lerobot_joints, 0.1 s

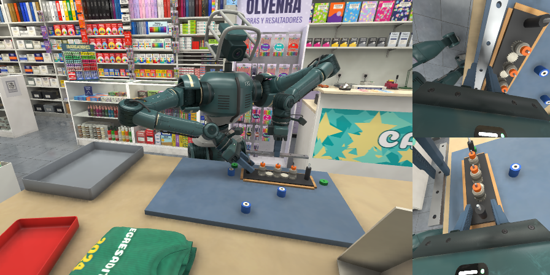R joints 83 58 -105 131 -136 30 37, 407 -65 60, 42 66 -62, 85 -53 1, 42. L joints 119 21 -120 111 -69 65 136, 390 63 93, 0 1 -100, 85 -52 -1, 22. Torso joints 365. Base. Camera 1043 -482 454, -88 32 -35, 34 94 1
{"right_j1.pos": 82.9, "right_j2.pos": 57.7, "right_j3.pos": -105.0, "right_j4.pos": 131.1, "right_j5.pos": -136.4, "right_j6.pos": 29.8, "right_j7.pos": 36.9, "right_grip.pos": 38, "left_j1.pos": 118.5, "left_j2.pos": 21.3, "left_j3.pos": -119.8, "left_j4.pos": 110.5, "left_j5.pos": -69.3, "left_j6.pos": 65.2, "left_j7.pos": 135.8, "left_grip.pos": 20, "t1.pos": 365.1, "forward.pos": 0.0, "left.pos": 0.0, "turn_left.pos": 0.0}

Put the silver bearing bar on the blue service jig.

{"right_j1.pos": 82.8, "right_j2.pos": 57.7, "right_j3.pos": -105.0, "right_j4.pos": 131.1, "right_j5.pos": -136.5, "right_j6.pos": 29.9, "right_j7.pos": 37.0, "right_grip.pos": 38, "left_j1.pos": 114.9, "left_j2.pos": 20.0, "left_j3.pos": -122.5, "left_j4.pos": 110.6, "left_j5.pos": -73.7, "left_j6.pos": 61.6, "left_j7.pos": 137.8, "left_grip.pos": 0, "t1.pos": 365.2, "forward.pos": 0.0, "left.pos": 0.1, "turn_left.pos": 0.0}
